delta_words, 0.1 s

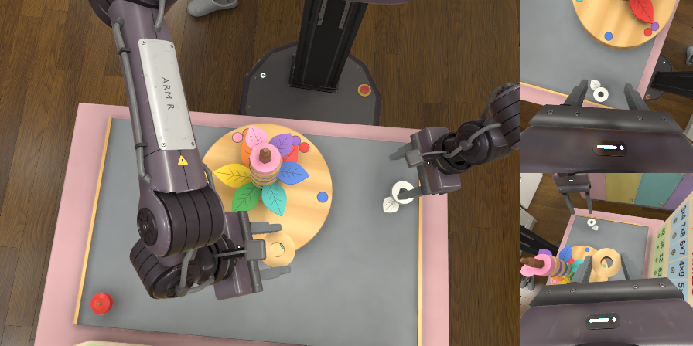R 28 719 57, 66 74 13, 20 0 -98, 53. L 274 881 211, -34 94 -5, -13 0 99, 68. Base. Camera 1044, 0 97 24, 100 0 0

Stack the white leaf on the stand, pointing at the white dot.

R left 4 up 35 away 47 ccw 4 close 10 L right 43 down 37 away 6 ccw 9 B500500500
